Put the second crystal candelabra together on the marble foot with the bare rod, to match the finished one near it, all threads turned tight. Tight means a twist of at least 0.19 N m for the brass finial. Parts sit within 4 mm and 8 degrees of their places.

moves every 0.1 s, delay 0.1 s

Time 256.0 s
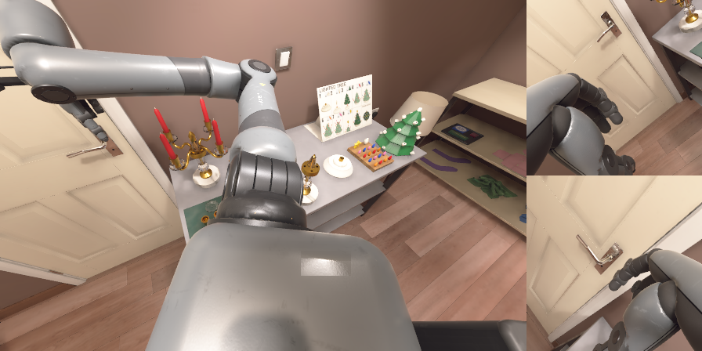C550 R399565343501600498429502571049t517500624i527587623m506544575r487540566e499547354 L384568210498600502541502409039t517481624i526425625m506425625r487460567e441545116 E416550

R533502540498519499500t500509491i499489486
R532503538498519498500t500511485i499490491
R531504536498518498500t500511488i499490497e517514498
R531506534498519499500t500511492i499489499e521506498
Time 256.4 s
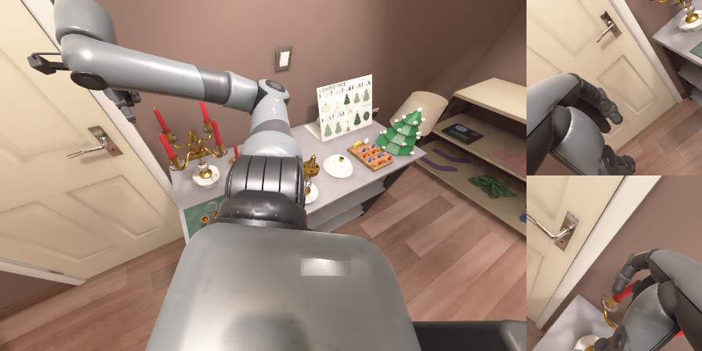C550 R413566359500600494451505587028t517514611i526573609m506544575r487540566e507557353 L384568210498600501541502409039t517481624i526425625m506425625r487460567e441545116 E416550

R532507533498519499500t500510497i500495500e523500498
R532509532498518499500t500510499i500495500e525499497
R532510532498518500500t500501499i500498499e523501496
R532512531498519500500t500505498i499491496m500500498r500500498e523504495
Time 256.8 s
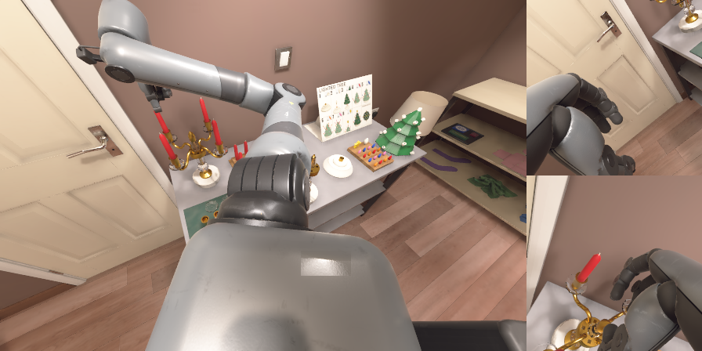C550 R427569373498600491476509597014t517524608i526566609m506544575r487540566e518558352 L384568210498600501541502409039t517481624i526425625m506425625r487460567e440545116 E416550

R533514530498519500500t500499500i500499500m500499500r500500501e521502495
R534516529498518500500t500502500m500500501r500500501e523501494
R535516528498518500500t500502501m500500501r500500501e523502493
R535517527498518501500t501506499i500495498m500500499r500500499e521507492
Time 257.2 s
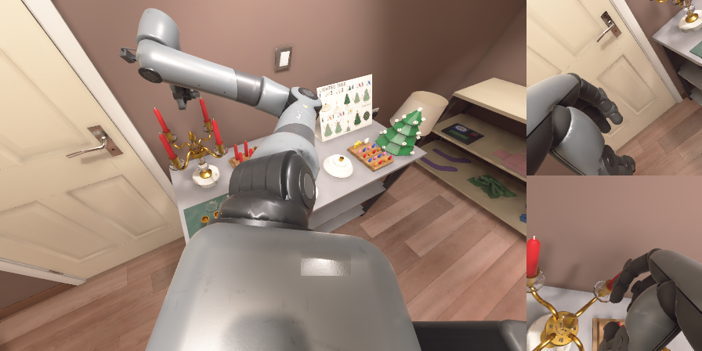C550 R442576386494599488504512599012t517526607i526564609m506544575r487540567e528559349 L384568210498600501541502409039t517481624i526425625m506425625r487460567e440545116 E416550

R535520526498518501500t500501500i500501500m500501500r500500499
R536523526498518501500t500501500i500501500m500500501r500500501
R537524525498518501500m500500501r500500501
R538525524498518501500i500501501
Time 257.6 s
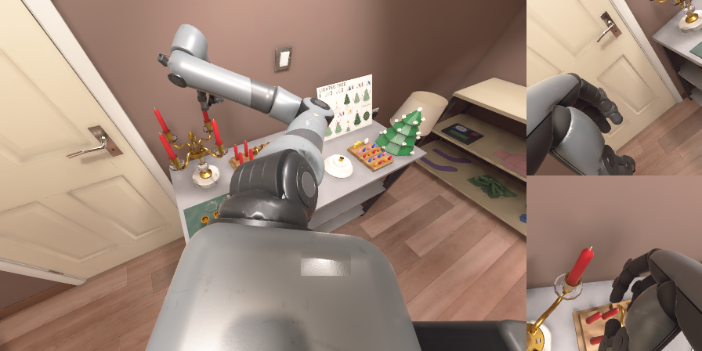C550 R457585397488598487530516594009t518528607i526564608m506544575r487540567e535565345 L384568210498600501541502409039t517481624i526425625m506425625r487460567e441545116 E416550

R539526524499518501500e515510490
R539528523499518501500e515510489
R539529522499518502500e513511489
R540530521499518502500e512511489
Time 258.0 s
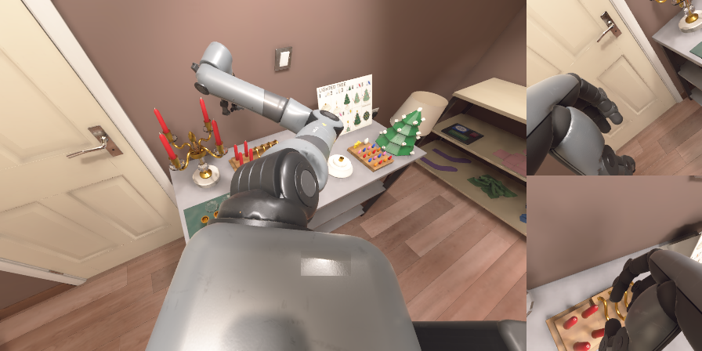C550 R474597408482598489554519582009t518528607i526565609m506544575r487540567e541570341 L384568210498600501541502409039t517481624i526425625m506425625r487460567e440545116 E416550

R540531521499518502500e511509490
R540532520499517502500
R539533519500517502500
R539535518500517502500
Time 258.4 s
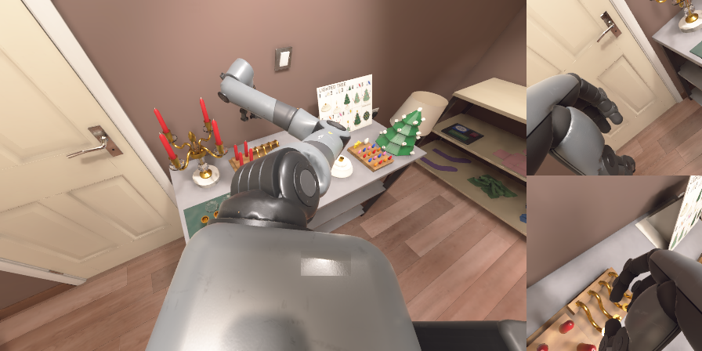C550 R491611417476597493573522565009t518528607i526565609m506544575r487540567e545575336 L384568210498600501541502409039t517481624i526425625m506425625r487460567e440545116 E416550

R539535517500517502500
R539535516500517502500
R538535515500518502500e499508496
R537536515500518502500
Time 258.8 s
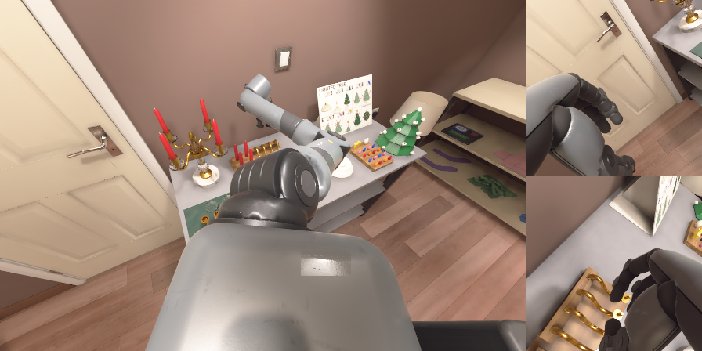C550 R508626424472596499586526544009t518528607i526565609m506544575r487540567e545580334 L384568210498600501541502409039t517481624i526425625m506425625r487460567e440545116 E416550

R535535514501518502500
R531535512501518502500
R526532511501517502500
R518526509501516501500
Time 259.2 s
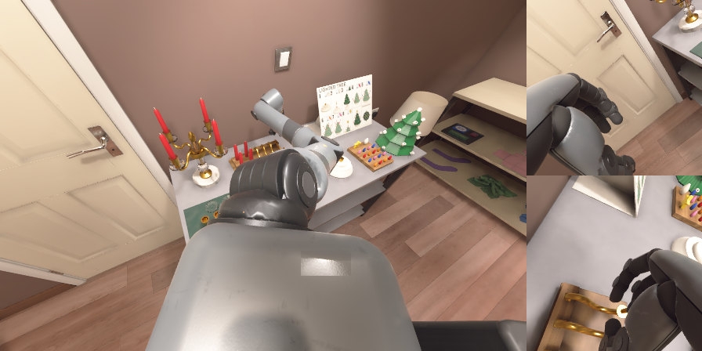C550 R522641430469595507594529520009t518528607i526565609m506544575r487540567e541584334 L384568210498600501541502409039t517481624i526425625m506425625r487460567e440545116 E416550

R509520507501514501500
R503511504501508501500
hold
hold
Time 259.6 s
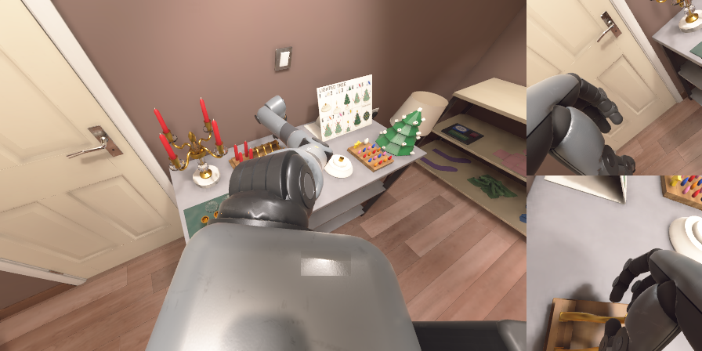C550 R525647433469594512595530508009t518528607i526565609m506544575r487540567e537586336 L384568210498600501541502409039t517481624i526425625m506425625r487460567e441545116 E416550

hold
R499505504
R497512508
R495516509
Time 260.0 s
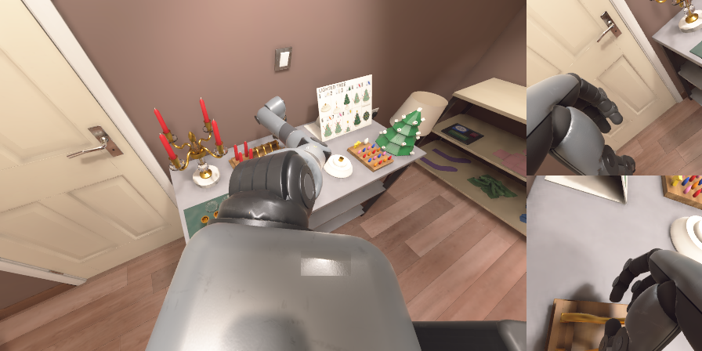C550 R524649434469594512595530508009t518528607i526565609m506544575r487540567e534586337 L384568210498600501541502409039t517481624i526425625m506425625r487460567e440545116 E416550

R495517509
R495515508
R496514505
R497512502
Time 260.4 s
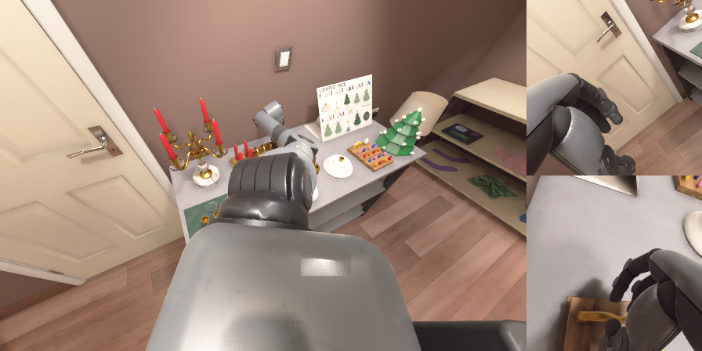C550 R522656438469594512595530508009t518528607i526565609m506544575r487540567e526586340 L384568210498600501541502409039t517481624i526425625m506425625r487460567e441545116 E416550

R497509501
R498505501
hold
R500500500
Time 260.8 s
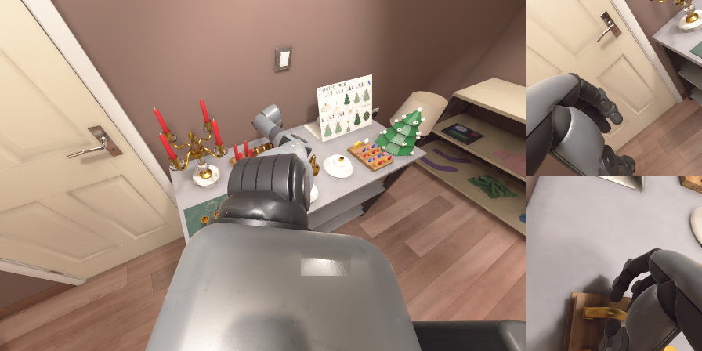C550 R521659438470594513595530508009t518528607i526565609m506544575r487540567e523587341 L384568210498600501541502409039t517481624i526425625m506425625r487460567e441545116 E416550

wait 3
Rt500505500i500495500
hold
Ri500495499
Rt500497500i500495500
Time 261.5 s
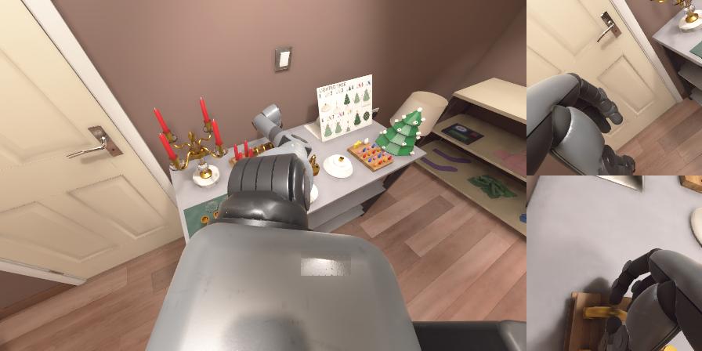C550 R521659438469594513595530508004t518532608i525560609m506544575r487540567e523587341 L384568210498600501541502409039t517481624i526425625m506425625r487460567e441545116 E416550

Ri500495500
Ri500495500
Ri500495500
Ri500495500
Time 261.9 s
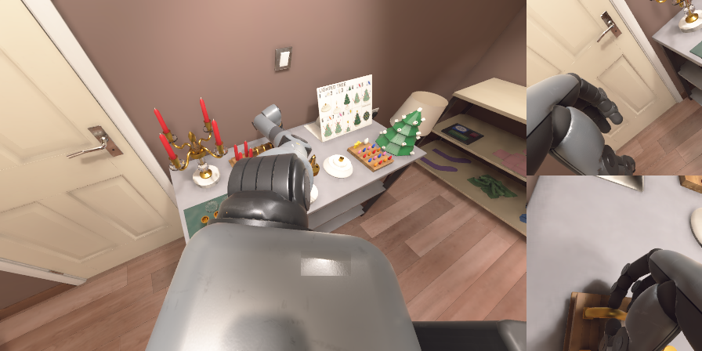C550 R521659438470594513595530508004t517528607i525555609m506544575r487540567e523587341 L384568210498600501541502409039t517481624i526425625m506425625r487460567e440545116 E416550

Rt501505498i500496497m500500499r500500499
Rt501512496i499492493m500500497r500500497
Rt501510496i500493494
Rt501510497i499492495m500500497r500500497
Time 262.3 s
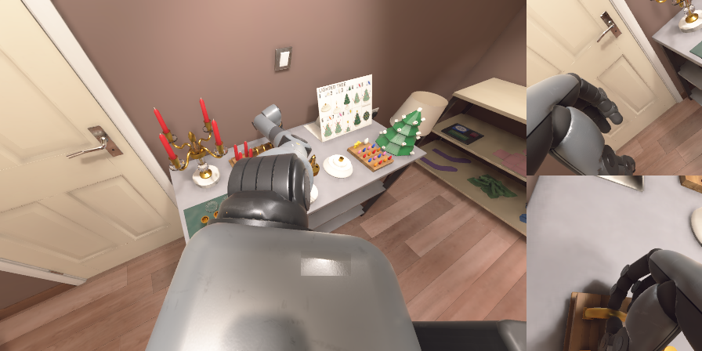C550 R521659438469594513595530508000t517532606i524552608m506544573r487540565e523587341 L384568210498600501541502409039t517481624i526425625m506425625r487460567e441545116 E416550

Ri499491495m500500497r500500497
Rm500500497r500500497
Rm500500497r500500497
hold
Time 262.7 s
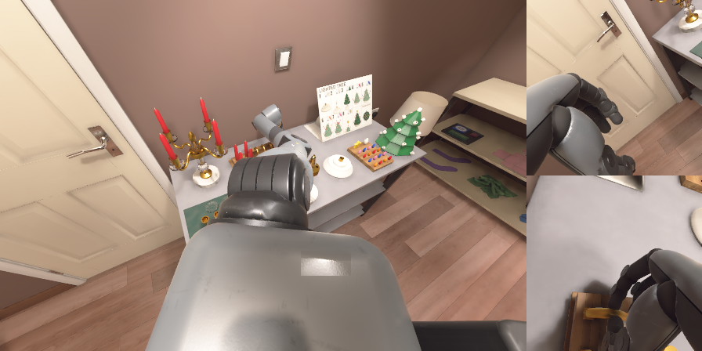C550 R521659438470594513595530508000t517532607i524552609m506544569r487540561e523587341 L384568210498600501541502409039t517481624i526425625m506425625r487460567e440545116 E416550

Rm500500497r500500497
R500498499
R500495499
R500490500t502511496i499489494m500500497r500501498
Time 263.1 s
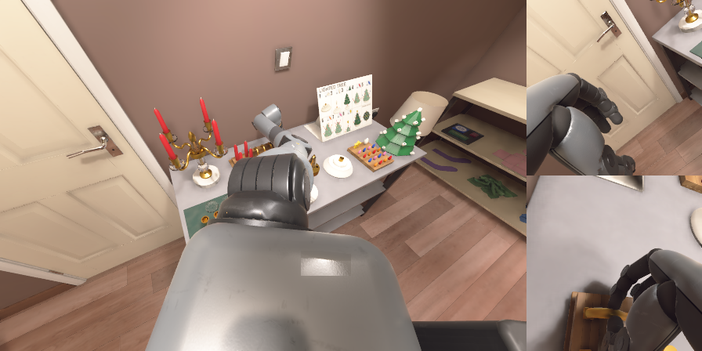C550 R521658438470594512595530508000t517532607i524552609m506544567r487540558e524587340 L384568210498600501541502409039t517481624i526425625m506425625r487460567e441545116 E416550

R500486500t502510496
R500483500i499490494
R501480499500499500500m500501498r500502499e514493500
R505478495499496500500t503511496i499489493m500501499
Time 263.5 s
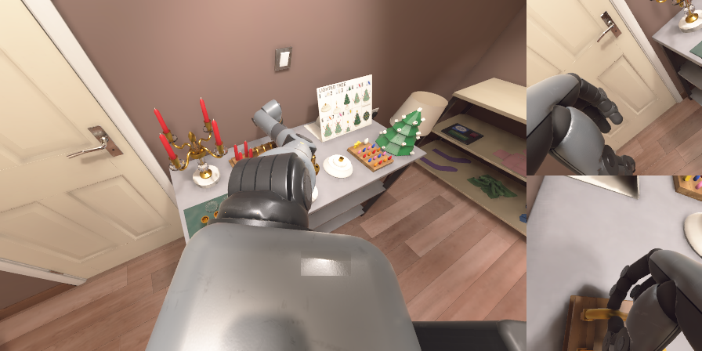C550 R521651438470594513595530508000t516532607i524552609m506544564r487542557e528585340 L384568210498600501541502409039t517481624i526425625m506425625r487460567e441545116 E416550

R512476486499492500500t504513494i499487491
R520475476499489500500t504515493i499486490
R526474468499488499500t505517492i499484488
R529475463499488499500t505518491i499482487
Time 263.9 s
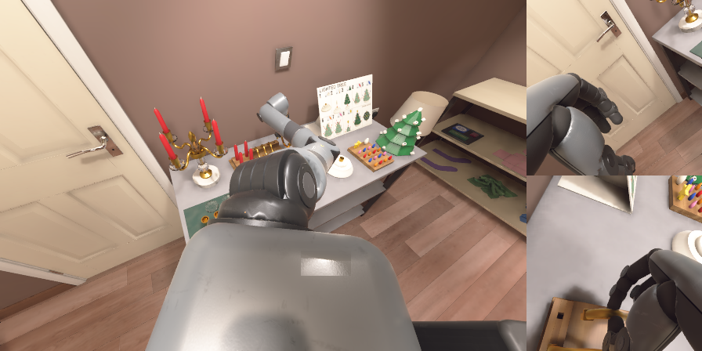C550 R529641428469595507593529522000t516533607i524552609m506545563r486543556e546583331 L384568210498600501541502409039t517481624i526425625m506425625r487460567e440545116 E416550

R529476461499489500500t505520490i498481485
R528477461498489500500e533501461
R528478461498489500500e523509459
R528479460498489499500e514517458
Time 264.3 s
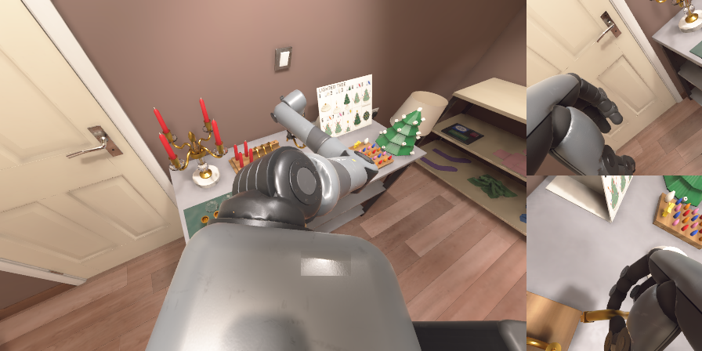C550 R541631411469595500589528536000t514534607i524551609m506545563r486543556e561584314 L384568210498600501541502409039t517481624i526425625m506425625r487460567e440545116 E416550

R527480459499488499500e510517458
R526480459499488499500e507515459
R525479458498489499500e507509460
R523480457498489499500e503509461
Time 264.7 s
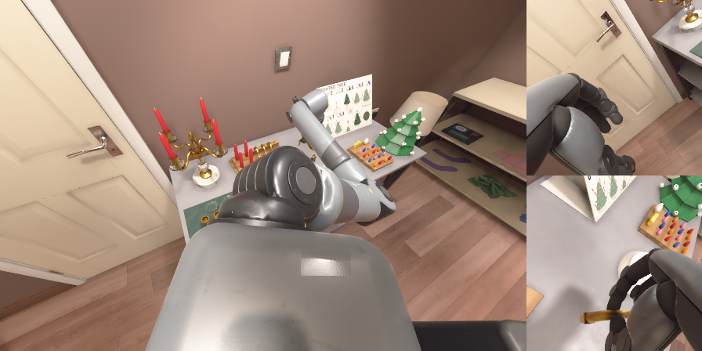C550 R552621393471596494582527551000t514534607i524551609m506545563r486543556e564590296 L384568210498600501541502409039t517481624i526425625m506425625r487460567e440545116 E416550

R522480457498488499500e504504460
R520481456498487499500t508519490e505499459
R517482454499486499500e499503459
R513485454499486499500e494505460
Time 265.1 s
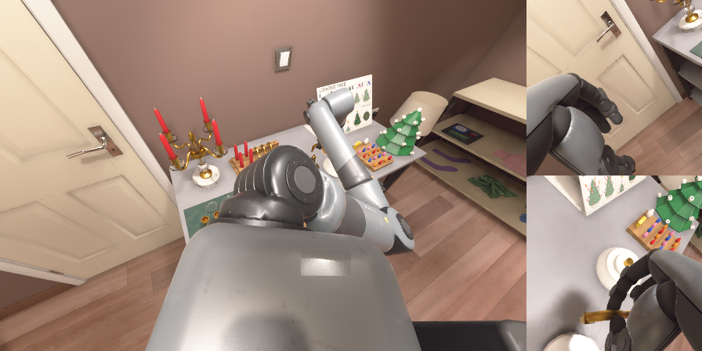C550 R561613374475596488571526565000t515534607i524551609m506545563r486543556e565591278 L384568210498600501541502409039t517481624i526425625m506425625r487460567e440545116 E416550

R509490457498485499500e490508464
R505498466498486499500e485512474
R502507479498489500500e483516485
R500509490499493500500e487513494
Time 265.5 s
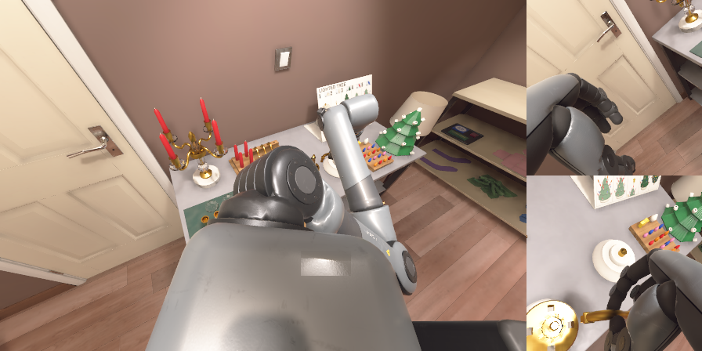C550 R564611360480596483558526577000t515534607i524551609m506545563r486543556e560596266 L384568210498600501541502409039t517481624i526425625m506425625r487460567e440545116 E416550

hold
hold
R500500500
hold
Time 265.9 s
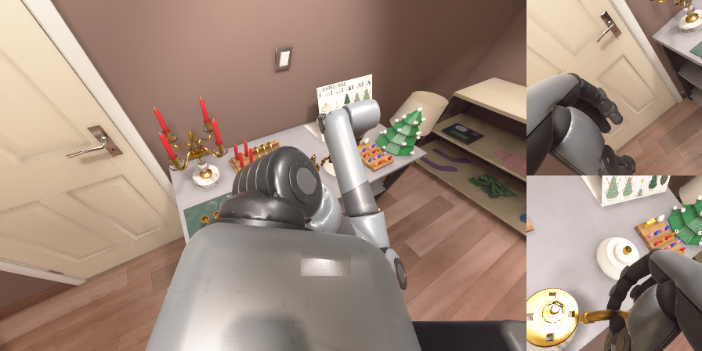C550 R564612358480596482556526579000t515534607i524551609m506545563r486543556e558598265 L384568210498600501541502409039t517481624i526425625m506425625r487460567e440545116 E416550

R499501501
R497501502500501498500
R495502502500501497500t509520489e495506504
R494502502500501497500e493508504
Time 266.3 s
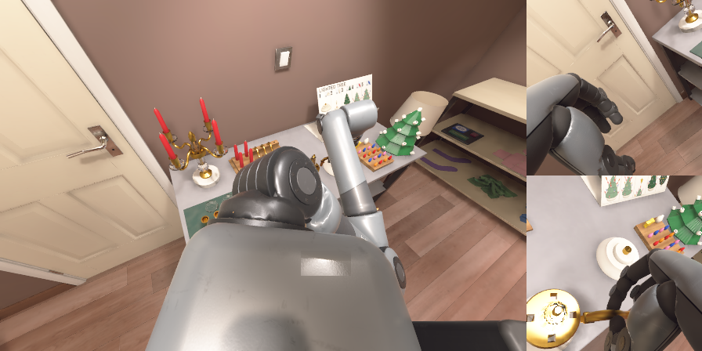C550 R563613359482597482557525578000t515534607i524551609m506545563r486543556e557599266 L384568210498600501541502409039t517481624i526425625m506425625r487460567e440545116 E416550

R494502502500501497500e494507504
R495502503501501497500e494506504
R496502503501501497500e494507503
R497503501e493507503
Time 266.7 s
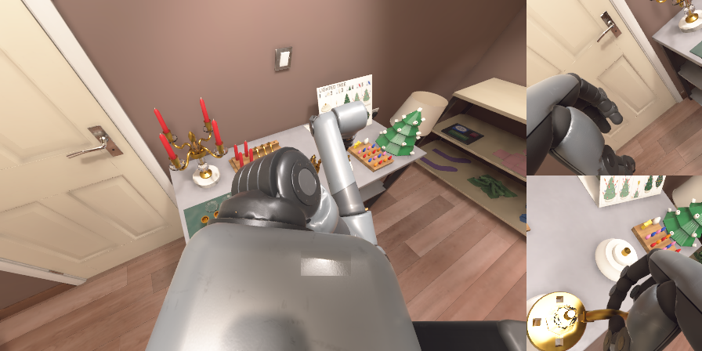C550 R561614360486598483559522577000t516534607i524552609m506545563r486543556e554602268 L384568210498600501541502409039t517481624i526425625m506425625r487460567e440545116 E416550

R499504500e492507502
R500503500e492507502
R500503500e493507503
R500503500e493507503
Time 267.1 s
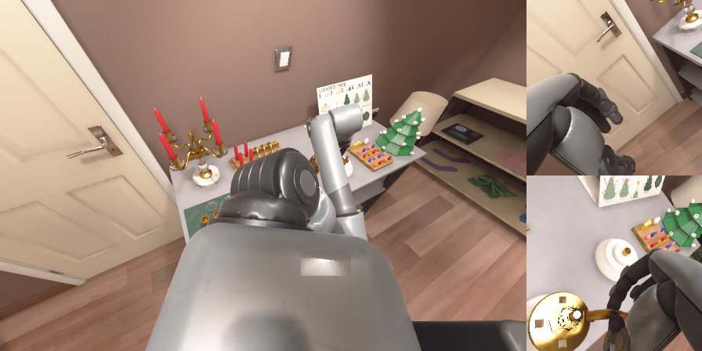C550 R560615360486598483560521577000t516534607i524552609m506545563r486543556e551605269 L384568210498600501541502409039t517481624i526425625m506425625r487460567e440545116 E416550

R500502500e492507503
R500503500e492506503
R500504500e492506502
R500505499e492506501
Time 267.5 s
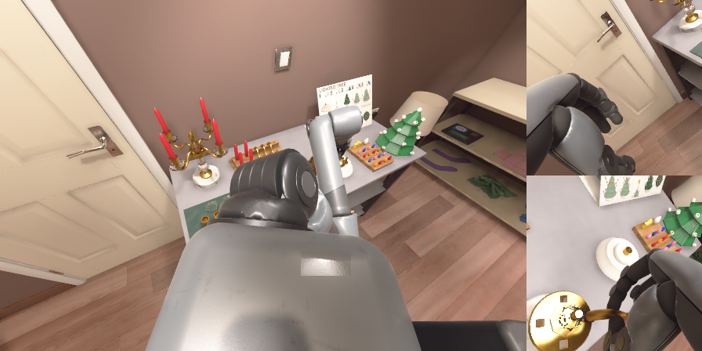C550 R560617360486598483560521577000t516534607i524552609m506545563r486543556e548608270 L384568210498600501541502409039t517481624i526425625m506425625r487460567e440545116 E416550

R500505500e491507502
R500499500e500500500
hold
hold
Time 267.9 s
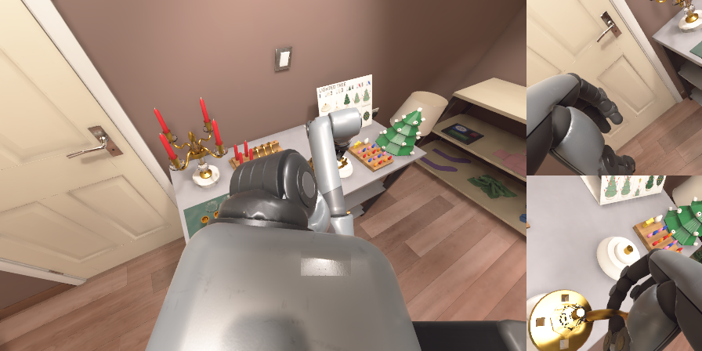C550 R560617360486598483560521577000t516534607i524552609m506545563r486543556e547609270 L384568210498600501541502409039t517481624i526425625m506425625r487460567e441545116 E416550

hold
hold
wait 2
R500501500
R500503500e495504502
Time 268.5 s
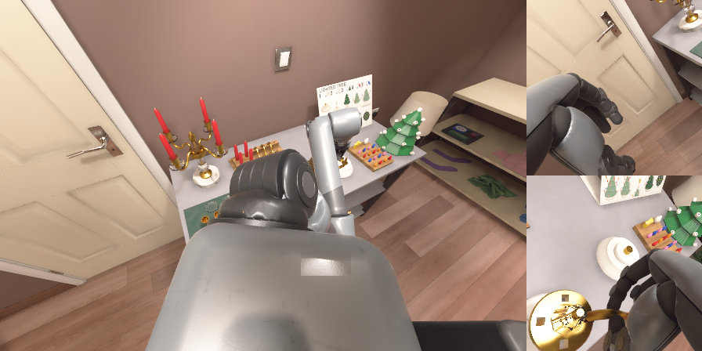C550 R560617360487598483560521577000t516534607i524552609m506545563r486543556e547609270 L384568210498600501541502409039t517481624i526425625m506425625r487460567e440545116 E416550

R500505500e491507503
R500505501e491507503
R500505501e491506503
R500505500e491505503
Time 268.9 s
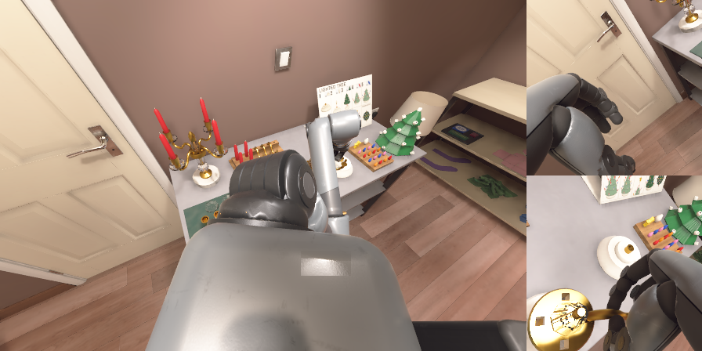C550 R561619360486598483560522577000t516534607i524552609m506545563r486543556e543611271 L384568210498600501541502409039t517481624i526425625m506425625r487460567e440545116 E416550

R500503500e494504502
Re497502501
Rt509519489
Rt509515492i499484488m500500499r500500499
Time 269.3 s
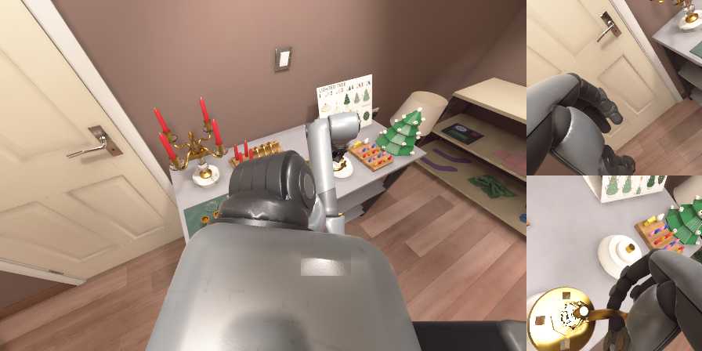C550 R561620360486598484560521577000t516534607i524552609m506545563r486543556e541612272 L384568210498600501541502409039t517481624i526425625m506425625r487460567e440545116 E416550

Rt508511495i499488491m500501498r500501498
Rt506509496i499490493m500501499r500501499
Rt506509496
Rm500500501r500500501
hold
Rt504507498i499492495
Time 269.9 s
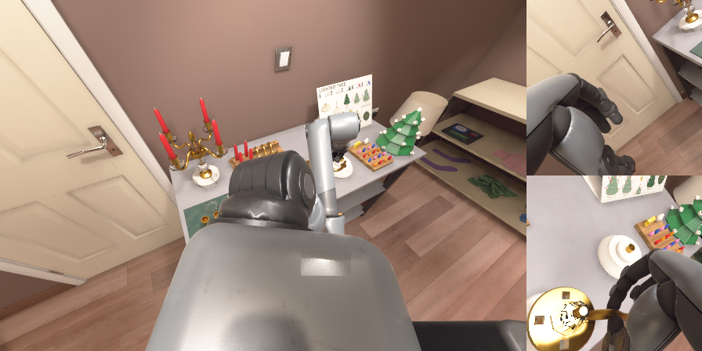C550 R561620360486598484559521577000t516533607i524552609m506546563r486544556e541612271 L384568210498600501541502409039t517481624i526425625m506425625r487460567e440545116 E416550

Rt501502500i500498499
Rt500499500i500501500m500500499r500500499
Ri500501500
Rt501498499i500502499
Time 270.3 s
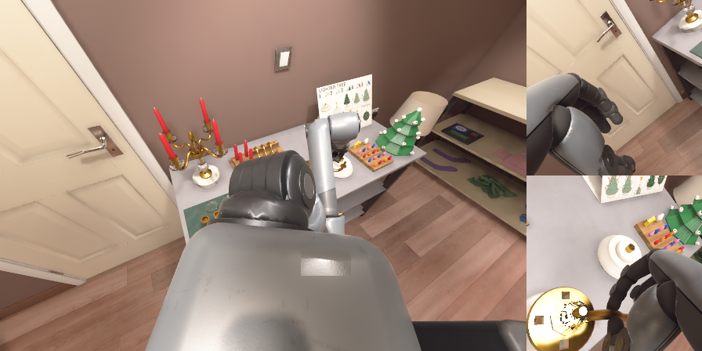C550 R561620360486598484560521577002t515531607i524554610m506546562r486544555e541612271 L384568210498600501541502409039t517481624i526425625m506425625r487460567e440545116 E416550

Rt501498499i500502499
Rt501494500i501509499m500499503r500499503
Rt501491502i501513499m500499505r500499505
Rt501495501i501509500m500497508r500497509
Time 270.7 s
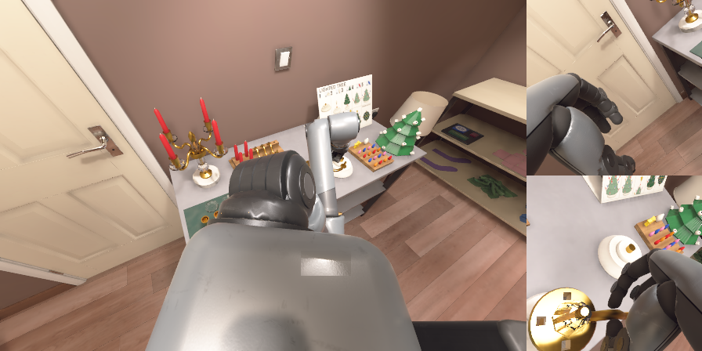C550 R560620360486598484560521577011t516525607i525562609m506545564r486543557e541612271 L384568210498600501541502409039t517481624i526425625m506425625r487460567e440545116 E416550

Rt501500500m500499508
Rt500504499i500499500m500500507r500499506
Rt500505500m500501505r500500503
Rt500503500r500500502
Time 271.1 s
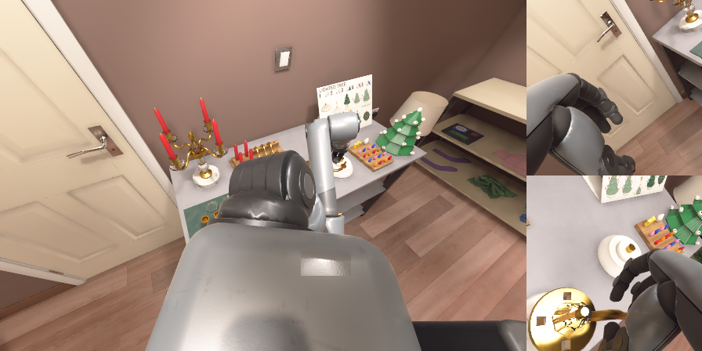C550 R560620360486598483560521577012t517526607i526565609m506544573r487541565e541612271 L384568210498600501541502409039t517481624i526425625m506425625r487460567e440545116 E416550

hold
R500498500
R500491500e497503509
R500484500e494506517
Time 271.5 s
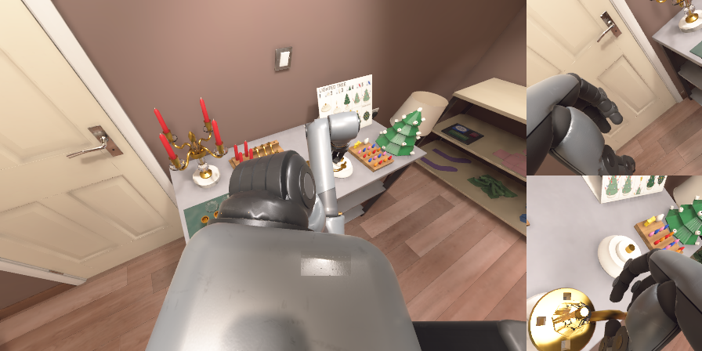C550 R560618360487598484560521577010t517528607i526565609m506544574r487540566e541613273 L384568210498600501541502409039t517481624i526425625m506425625r487460567e440545116 E416550

R501480501500502500500e494505522
R502480505500505501500
R505486516500509502500
R506493527500512502500
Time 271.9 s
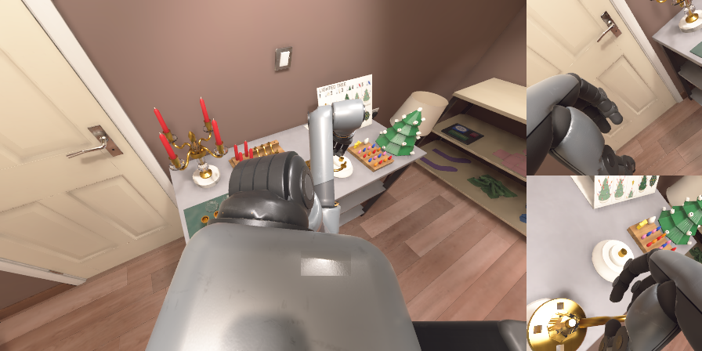C550 R562610364484598485565522573010t517528607i526565609m506544574r487540566e540613283 L384568210498600501541502409039t517481624i526425625m506425625r487460567e441545116 E416550

R501503538500515503500
R493512545500517503500
R485518546501516502500
R478521544501515502500
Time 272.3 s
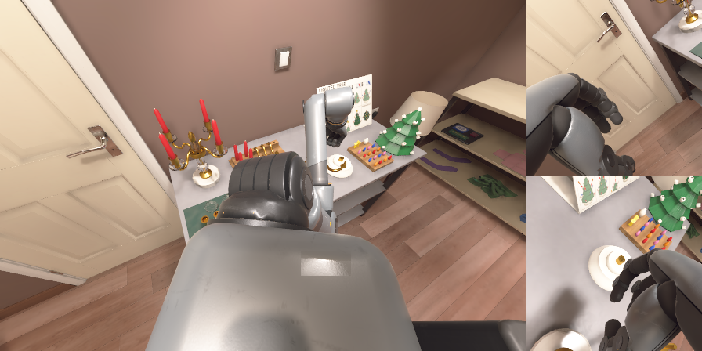C550 R559614381476597490579525556010t517528607i526565609m506544574r487540566e538612298 L384568210498600501541502409039t517481624i526425625m506425625r487460567e440545116 E416550

R472523541502514502500
R469523538502513501500
R467524537502512501500
R465524536502512502500e471500523
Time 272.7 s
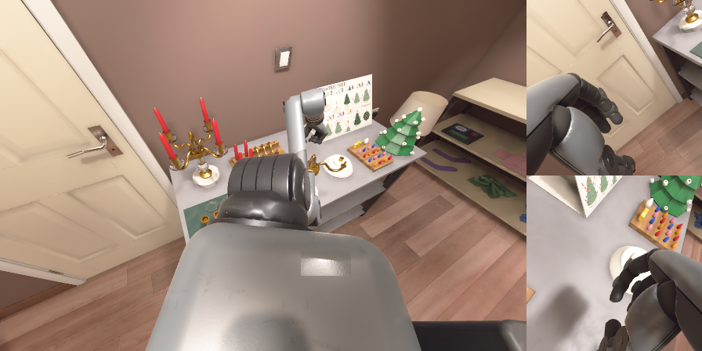C550 R546624399472596497588527539010t517528607i526565609m506544574r487540566e529612310 L384568210498600501541502409039t517481624i526425625m506425625r487460567e440545116 E416550

R464524535502512502500
R464523533502511501500
R464523532501511501500
R464524531502511501500
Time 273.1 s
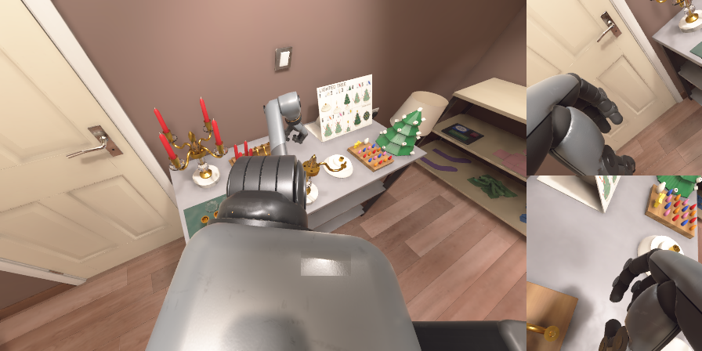C550 R531634414470595503593528524010t517528607i526565609m506544574r487540566e517610320 L384568210498600501541502409039t517481624i526425625m506425625r487460567e441545116 E416550

R465525530502511501500
R467524527502510501500
R477520520502508501500
R486515512502507501500
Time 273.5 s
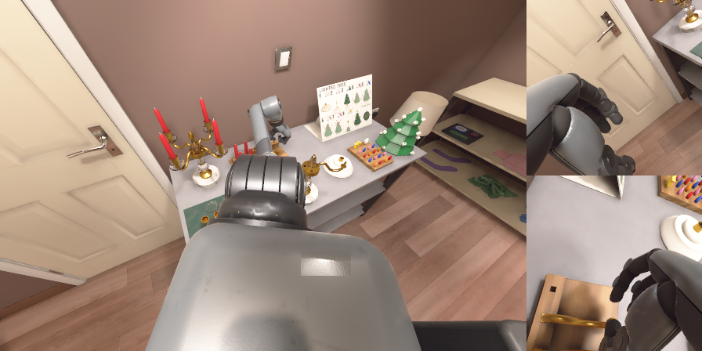C550 R518644426470595510595529510010t517528607i526565609m506544574r487540566e507606328 L384568210498600501541502409039t517481624i526425625m506425625r487460567e441545116 E416550

R494508505
hold
hold
hold
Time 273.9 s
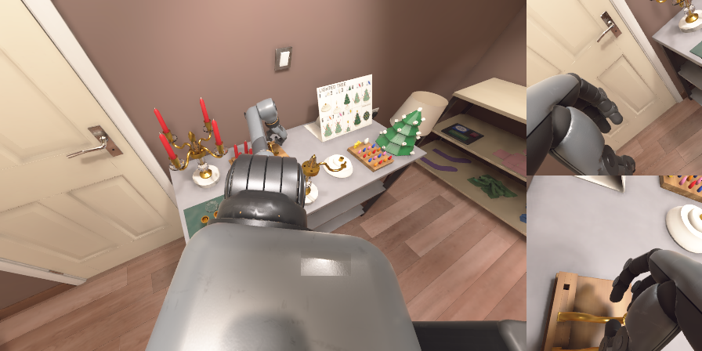C550 R516646427469594512595530508010t517528607i526565609m506544574r487540566e505605329 L384568210498600501541502409039t517481624i526425625m506425625r487460567e440545116 E416550

R499506504
R497512508
R495515510
R495516510
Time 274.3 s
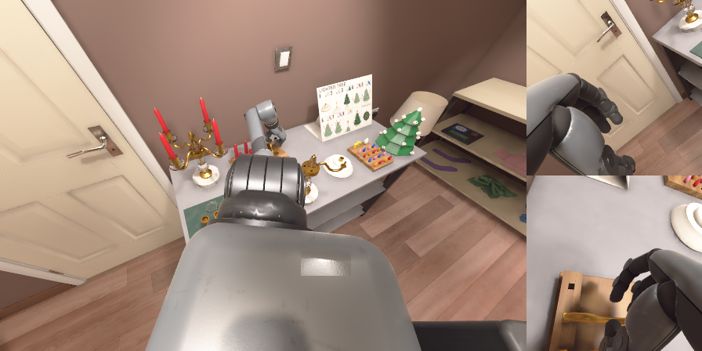C550 R515650430469594512595530508010t517528607i526565609m506544574r487540566e505603332 L384568210498600501541502409039t517481624i526425625m506425625r487460567e440545116 E416550

R495516508
R495515506
R495513503
R497510502
